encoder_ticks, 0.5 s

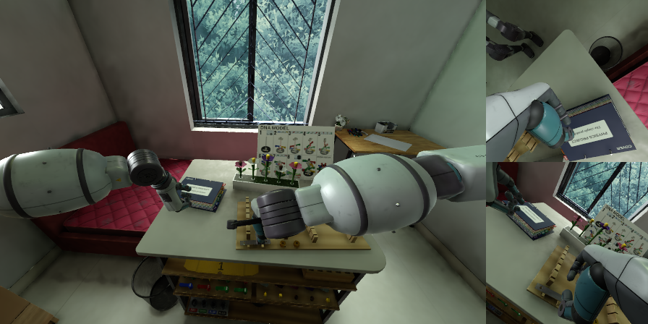R joints 127 41 -110 136 44 -81 102, 580 -53 90, 0 0 -100, 100 0 0, 11, tips 24 36 133, 26 80 136, 9 54 93. L joints 120 61 -100 115 -103 56 51, 750 229 101, 83 -25 -50, 54 12 83, 0, tips 21 -43 153, 24 -73 155, 9 -54 93. Torso joints 380. Base. Head 0 32. Camera 242 0 572, 85 0 -53, 0 -100 0
3495,2518,793,3590,2549,1126,3213,11,24,36,133,26,80,136,9,54,93,3412,2741,915,3357,878,2686,2629,0,21,-43,153,24,-73,155,9,-54,93,380,0,0,2048,2047,2412

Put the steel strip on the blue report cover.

3436,2503,755,3557,2465,1148,3234,11,24,36,134,26,80,136,9,54,93,3341,2709,920,3412,572,2597,2851,0,22,-43,153,24,-73,155,8,-54,93,380,0,0,2048,2046,2414
